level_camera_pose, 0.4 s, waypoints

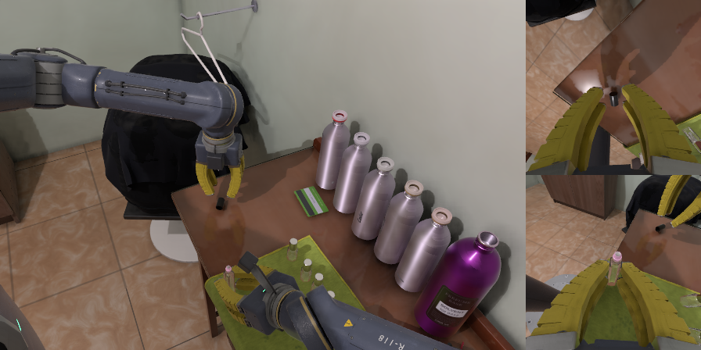R -50 708 414, -61 55 58, 69 0 72, 13. L -82 719 668, -1 100 0, 99 0 -14, 29. Camera 756, 1 71 71, 100 -2 0
R488677353439555558569500572013 L479680417499600500599500486029

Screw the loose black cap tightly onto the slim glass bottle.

R488677353440555558569500572003 L479688417500600500599500486028
